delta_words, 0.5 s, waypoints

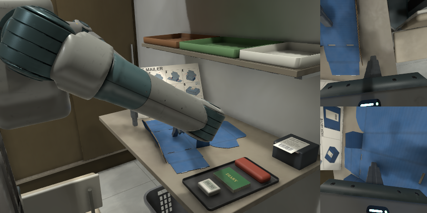R 45 565 1111, -16 81 56, 23 59 -78, 0. L -153 533 1188, 0 100 0, -90 0 -43, 0. Base. Camera 581, -2 35 94, 100 5 0

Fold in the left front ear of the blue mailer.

R left 1 down 11 near 1 tipnear 1 L right 44 up 3 away 20 ccw 16 open 1 B500500500
